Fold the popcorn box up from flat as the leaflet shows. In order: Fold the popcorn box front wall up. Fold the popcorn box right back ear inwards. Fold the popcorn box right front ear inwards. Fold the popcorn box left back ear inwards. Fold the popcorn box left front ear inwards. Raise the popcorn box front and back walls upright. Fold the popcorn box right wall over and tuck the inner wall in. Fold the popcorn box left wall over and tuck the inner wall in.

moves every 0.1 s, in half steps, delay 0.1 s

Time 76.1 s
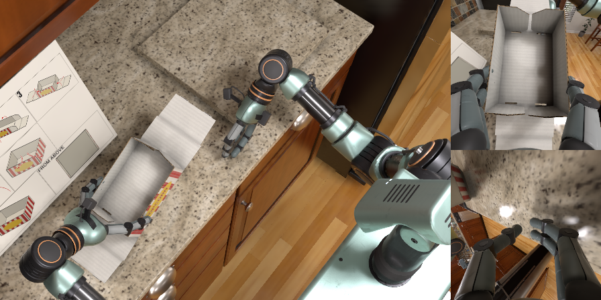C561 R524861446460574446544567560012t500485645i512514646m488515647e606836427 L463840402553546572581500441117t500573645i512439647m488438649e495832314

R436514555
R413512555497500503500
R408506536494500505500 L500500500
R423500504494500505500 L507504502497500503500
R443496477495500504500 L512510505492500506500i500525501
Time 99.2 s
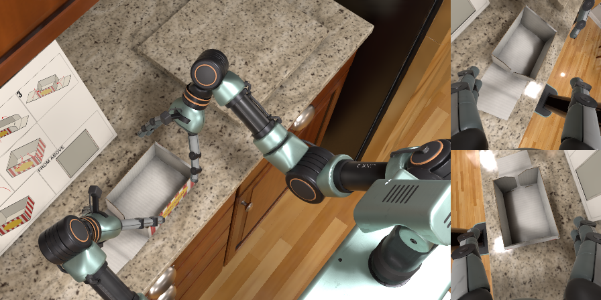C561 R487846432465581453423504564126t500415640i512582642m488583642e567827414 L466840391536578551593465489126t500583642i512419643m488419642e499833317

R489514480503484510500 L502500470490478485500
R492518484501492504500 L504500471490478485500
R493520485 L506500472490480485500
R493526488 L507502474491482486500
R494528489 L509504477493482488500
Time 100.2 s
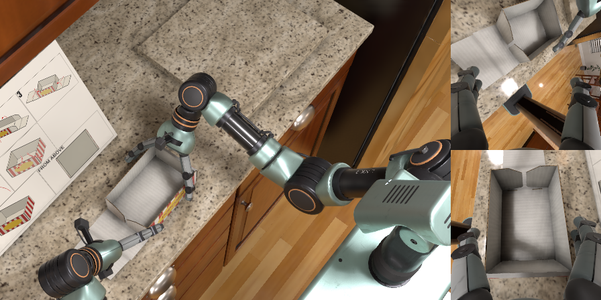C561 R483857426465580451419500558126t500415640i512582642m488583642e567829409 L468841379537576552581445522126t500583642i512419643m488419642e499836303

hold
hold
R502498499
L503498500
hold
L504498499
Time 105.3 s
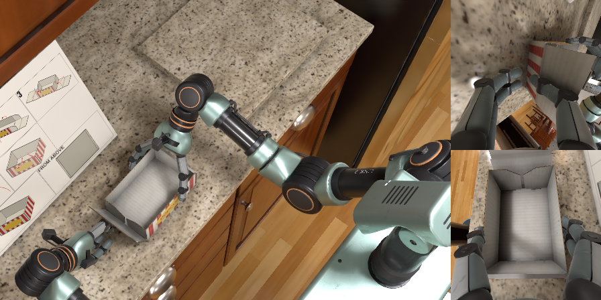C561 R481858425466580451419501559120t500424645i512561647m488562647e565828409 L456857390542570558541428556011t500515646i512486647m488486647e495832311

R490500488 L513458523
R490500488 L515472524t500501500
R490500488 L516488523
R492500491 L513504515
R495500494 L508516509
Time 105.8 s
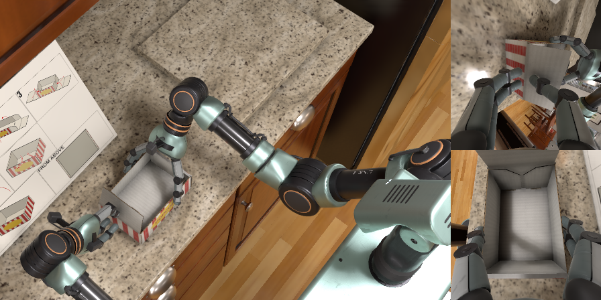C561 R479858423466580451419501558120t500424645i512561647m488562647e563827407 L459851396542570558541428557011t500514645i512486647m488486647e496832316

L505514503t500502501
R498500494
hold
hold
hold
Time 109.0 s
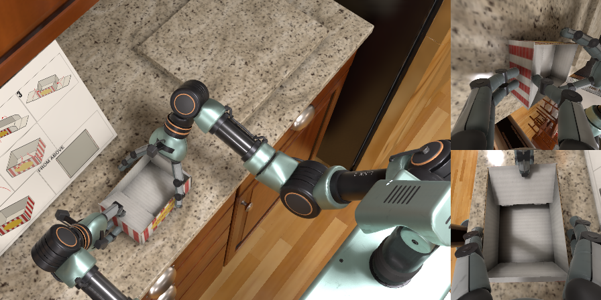C561 R479858422465580451419500559126t500420643i512578645m488578645e564827406 L461857398539575553545434560020t500519645i512481647m488481647e499832319

L509514514483500511500
L509520511472498520500t500497500
L510524510463498528500
L509524508459500531500t500498500
L508518506462500529500m500500499
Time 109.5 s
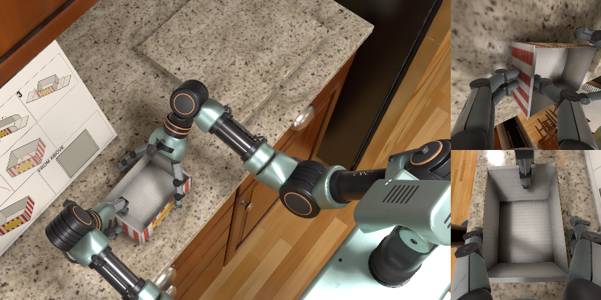C561 R479858422465580451419500559126t500420643i512578645m488578645e564827406 L462863401523592532554460574020t500517646i512481647m488481647e507831332

L507514505469500523500t500499499
L504508502482500512500t500500499
hold
Lt500501500m500501500
Lt500501500
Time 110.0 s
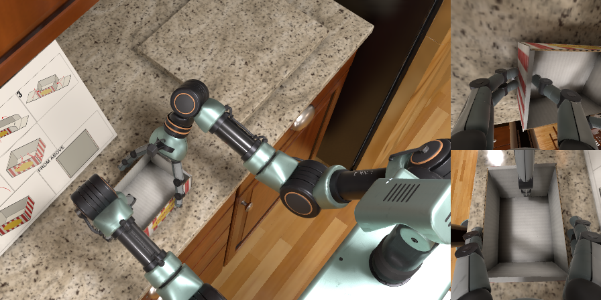C561 R479858422465580451419500559126t500420643i512578645m488578645e564827406 L462865401513597518557477579020t500518645i512481647m488481646e512829338

Li500505499m500503500
L500498497i500506500m500504501
L498496494502500499500t500501501i500502500m500501501
L498496491t500489496i500507497m500507497
Lt500477490i500515493m500515493
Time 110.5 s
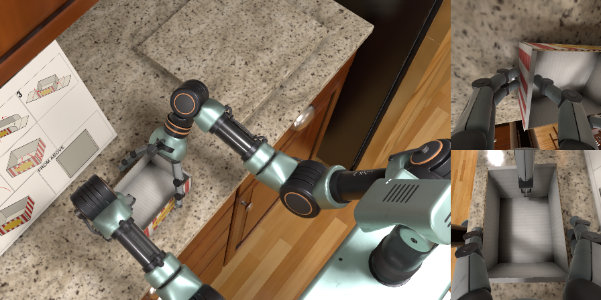C561 R479858422465580451419500559126t500420643i512578645m488578645e564827406 L462865400514597519557477579020t500520646i512483647m488483647e511829337

L499498496503502500500t500469483i500522489m500522489
L499498496t500474486m500520491
L499498496t500475486i500522490m500521491
L500498497t500482491i500519492
Rm500499500 L502500499498500501500
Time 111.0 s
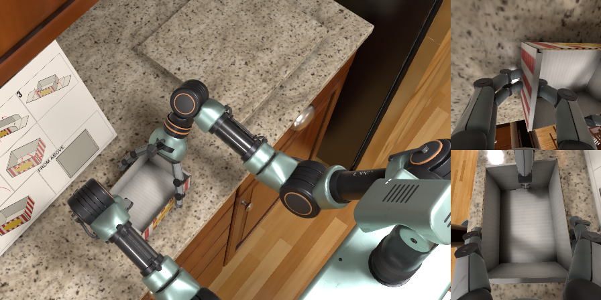C561 R479858422465580451419500559126t500420643i512578645m488579644e564827406 L461865399514597519558476578001t500508641i512489644m488490644e511829336

Rt500502500 L502506499497500503500t500481489m500517492
L502510499495500504500t500479488i500519491m500517492
L503514497494500505500
hold
Rt500499500 L503512497
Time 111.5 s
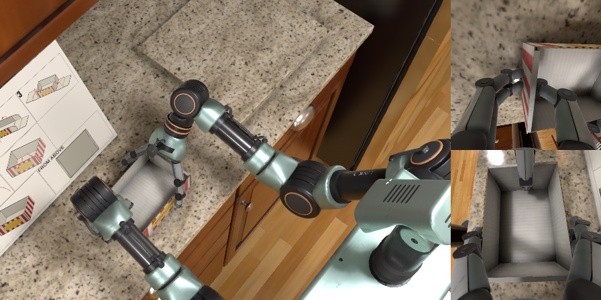C561 R479858422465580451419500558126t500422643i512578645m488578644e564827406 L461866399510598516559481579001t500508642i512490644m488491644e512829338

L503512497499500498500
hold
Lt500484492i500514494m500513495
L503508497t500494498i500505499m500504499
L503506497t500501500i500499500m500499500
L503500497502500499500t500502500i500498500m500498500
L503488497504500499500t500503500i500497500m500497500
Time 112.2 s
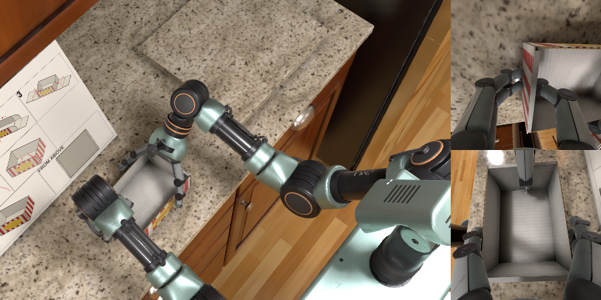C561 R479859422465580451419500559126t500421643i512578645m488578644e564827406 L461866399511598516559481579005t500511643i512489645m488489644e512829338

L505464496510500497500t500503500i500496500m500496500
L505438493517500496500t500515501i500485501m500486501
L506422492526500494500t500516502i500485501m500485502
L508422494531502490500i500488501m500487502
L512436505529502484500t500507502i500494501
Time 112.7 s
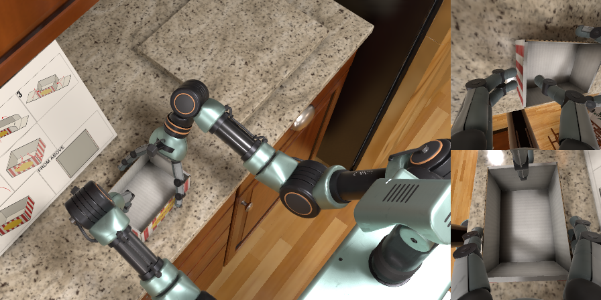C561 R479858422465580451419500559126t500421643i512578645m488578644e564827406 L463850399515593534558464573035t500526644i512474646m488475646e509831333

L518456519520502481500i500497501
L516486523510502484500m500498501
L512510518501500489500t500501500
L509524511496500493500
L505528503495500497500
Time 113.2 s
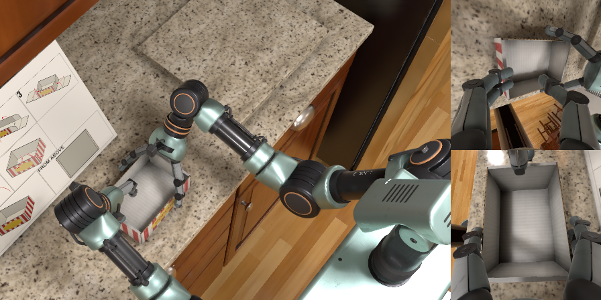C561 R479858422465580451419500559126t500421643i512578645m488578644e564827406 L466849404527587540553451570041t500530646i512472647m488472647e506829333

L502520499
hold
Li500497501m500496501
Li500496501m500495501
R501494502 L503506500i500495501m500494501
R501476502 L504494499503500500500i500494501m500493501
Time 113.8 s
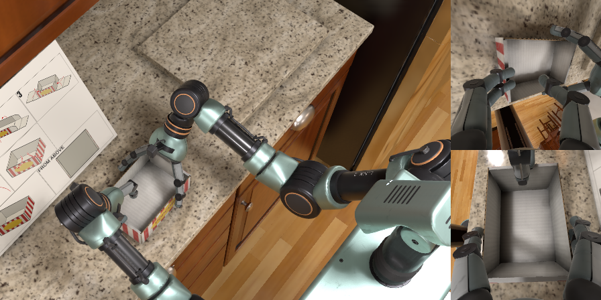C561 R479858422465580451419500559126t500421643i512578645m488578644e564827406 L466849404527588539553452570039t500530645i512474646m488475646e506829333

R503456503 L503478497506500501500m500492502
R507446505 L500468497507500499500i500496501
R512448508500500503500 L499464496507500499500i500501500m500500501
R522452521 L494468484507500499500m500503499
R535456533500500503500 L486472467509502498500
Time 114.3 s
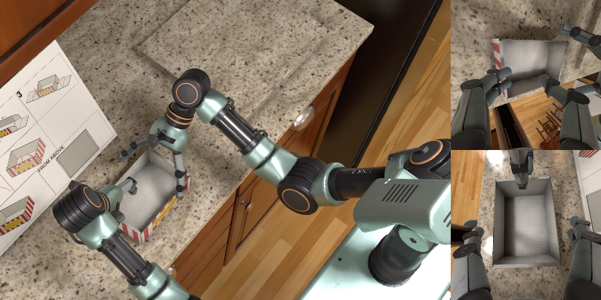C561 R480847424464579451419499559126t500421643i512578645m488578644e564826409 L465843403527586544553449568044t500530645i512469647m488468648e504829331

R550462552501500504500 L471474446512502495500
R567464569501500504500 L458476426511500494500
R581466583501502507500 L447478407506500492500
R586470590501502507500 L444480401506500492500
R557482557 L466486437
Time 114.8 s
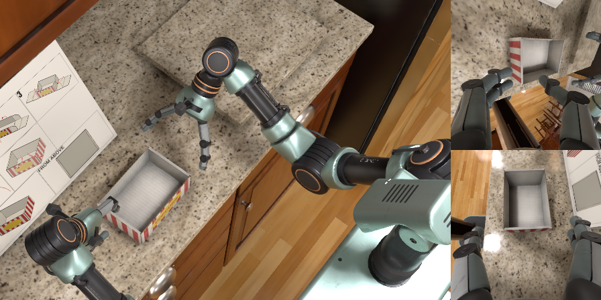C561 R499837445459578453420494560126t500421643i512578645m488578644e578827427 L453837382532580551550440563042t500530645i512470647m488471646e489829309

R522492521
L502498499
hold
hold
hold
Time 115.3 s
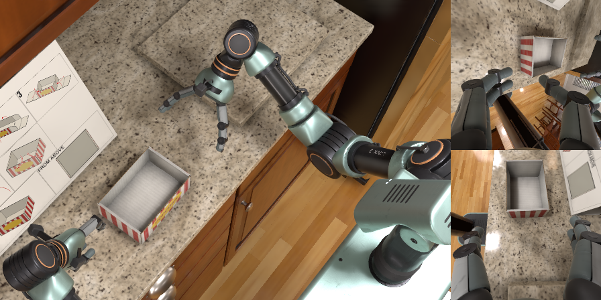C561 R501836448459578452420494560126t500421643i512578645m488578644e580827429 L452836379532580551550440563042t500530645i512470647m488471646e488828306

R503498497
hold
hold
hold
hold
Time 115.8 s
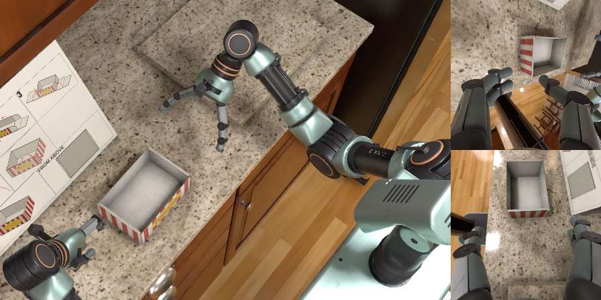C561 R501836447459578452420494560126t500421643i512578645m488578644e580827429 L452836379532580551550440563042t500530645i512470647m488471646e488828306

hold
hold
hold
hold
hold
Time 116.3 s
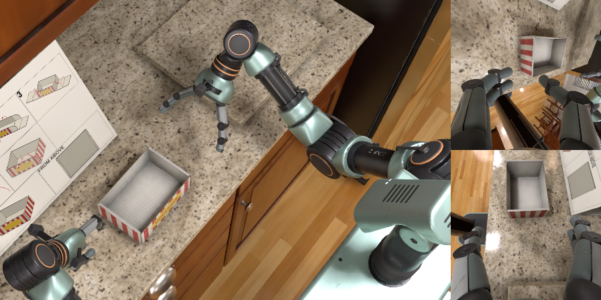C561 R501836447459578452420494560126t500421643i512578645m488578644e580827429 L452836379532580551550440563042t500530645i512470647m488471646e488828306

done
